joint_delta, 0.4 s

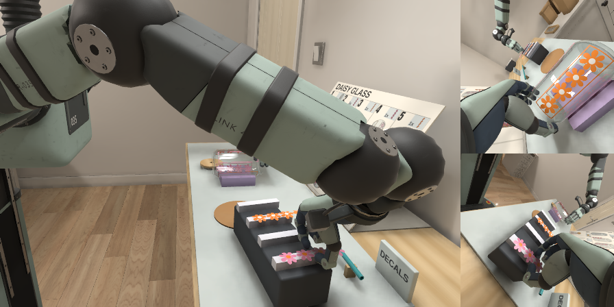R joints 118 36 3 58 -44 -74 -85, 525 -342 80, -1 1 -100, -13 99 1, 11, tips 14 22 91, 15 55 92, 5 36 63, -8 34 55. L joints 118 16 14 75 -34 -41 -71, 556 87 66, 0 -14 -99, -4 99 -14, 62, tips 13 -2 105, 17 -78 105, 4 -75 105, -10 -73 103. Torso joints 699. Base. Camera 342 -687 356, 16 93 -32, 99 -16 3

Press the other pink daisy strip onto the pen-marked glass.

R499501501499500499499495t500503498i501495498m500500497r500500497 L386606597444392468499480t501484500i499512500m500505500r500503500 B500500500
